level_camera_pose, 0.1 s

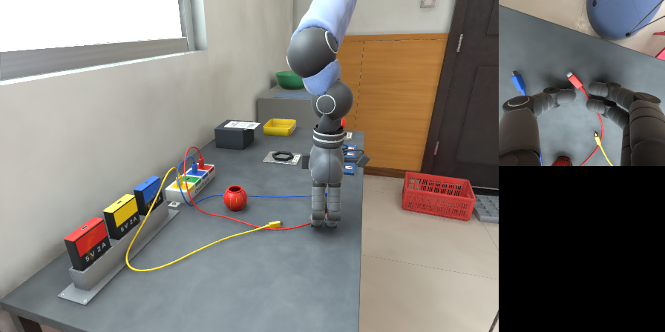R 146 394 593, -2 100 1, -11 1 -99, 16, tips 0 -21 158, 15 19 160, -15 18 158. Base. Camera 397, -1 40 91, 100 3 0
R537599398498600501489501401016t500500500i500500500m500500500 B500500500

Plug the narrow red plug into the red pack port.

R537599398498600502489502401008t500505500i500495500m500497502
